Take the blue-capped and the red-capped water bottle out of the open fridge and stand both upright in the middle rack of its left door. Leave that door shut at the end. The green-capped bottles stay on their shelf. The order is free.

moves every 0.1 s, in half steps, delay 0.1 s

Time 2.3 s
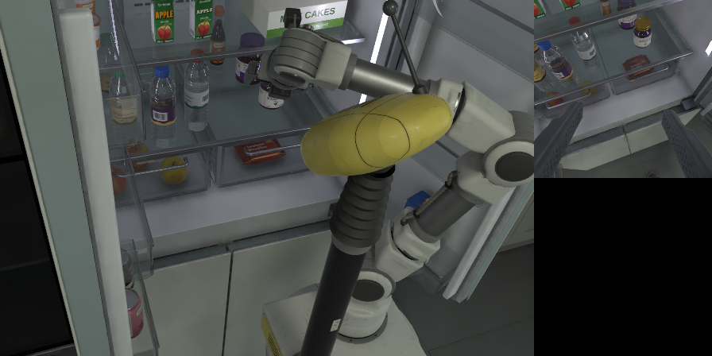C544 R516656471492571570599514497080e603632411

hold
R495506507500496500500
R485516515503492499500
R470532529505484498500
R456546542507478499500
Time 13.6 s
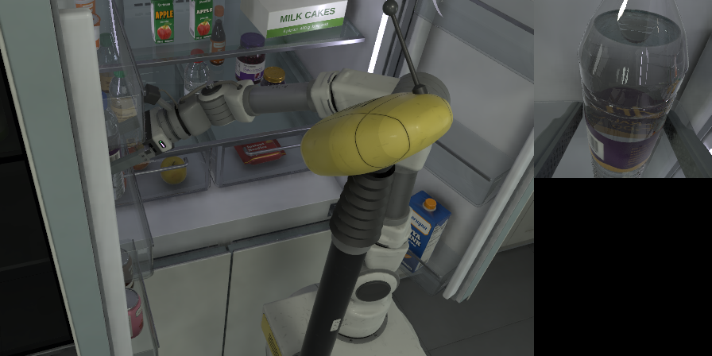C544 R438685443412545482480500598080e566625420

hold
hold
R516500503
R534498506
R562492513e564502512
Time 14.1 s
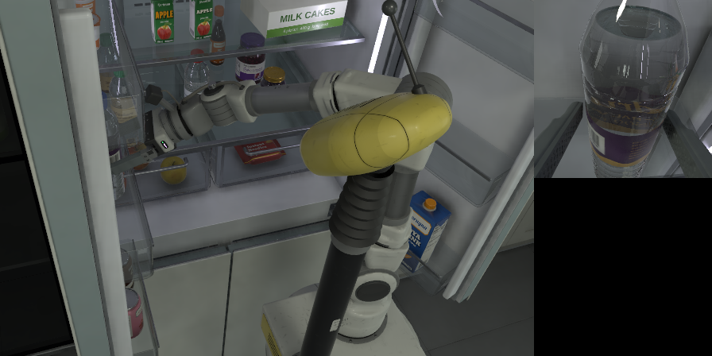C544 R441684443412545482480500598080e569625420

R578494520e581506515
R581504539499506497500
R572518561499512497500
R547534583500520496500
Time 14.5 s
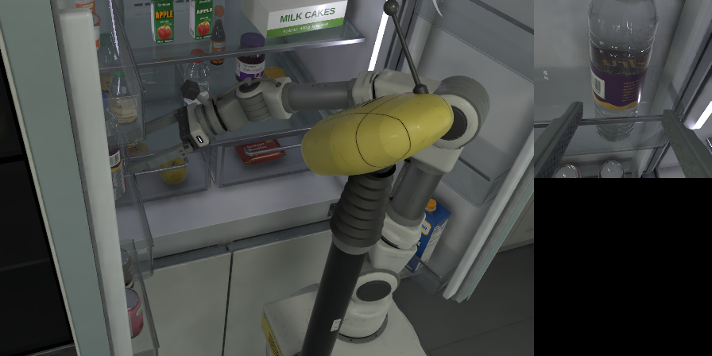C544 R457685451412545486484500599080e584627422

R526544598500524496500
R514550604500528496500
R516550605502530496500
R523548603503532499500
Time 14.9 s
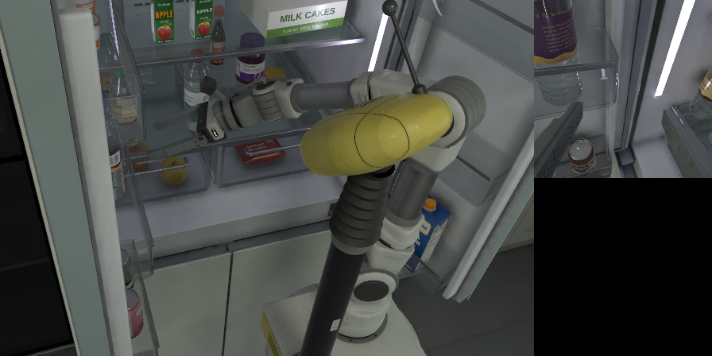C544 R462695473412548503504500600080e577626422

R526548602501532503500
R532548603500534504500
R537544603502536505500
R540542600503536508500
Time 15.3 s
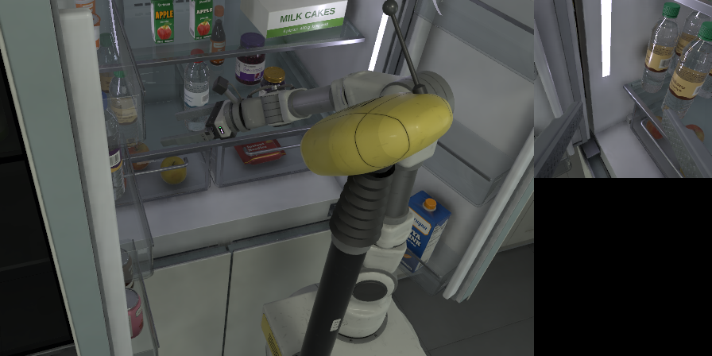C544 R469705494414545525528500596080e563626423

R541544602505536509500
R540544600505536509500e393520515
R540544600506536511500e384532522
R540544600508536512500e381544534
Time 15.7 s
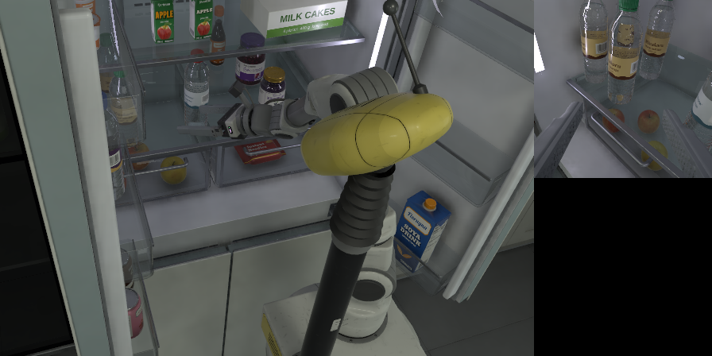C544 R477714516421538547551500586080e542630426

R540544600510536513500
R537540592511532511500
R532536579509528510500
R527526559508522508500
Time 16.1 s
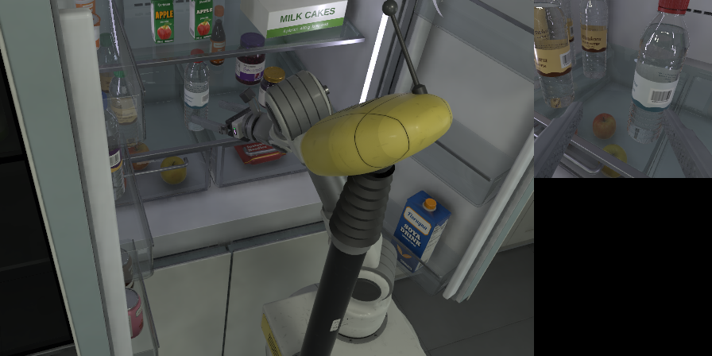C544 R485723535431528567570500572080e521641436

R517518538505514504500
R507508518504508502500
hold
hold
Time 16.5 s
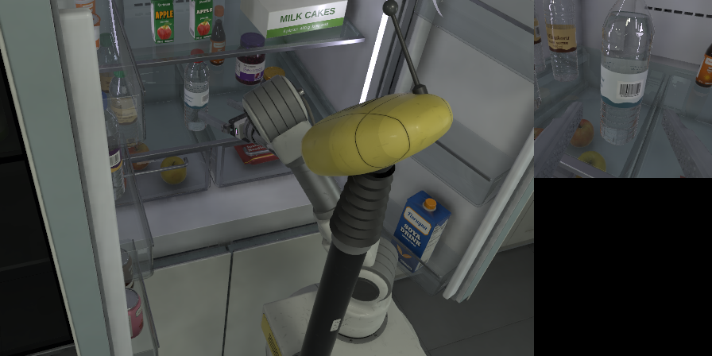C544 R487725540435525572574499567080e516645439

hold
R492500509
R482502521
R470506535
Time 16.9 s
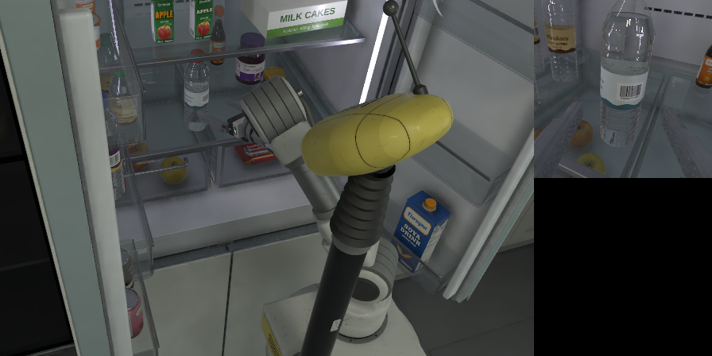C544 R486726542435525572574500567080e515646440

R462506543
R460506544
R460506542
R466506540
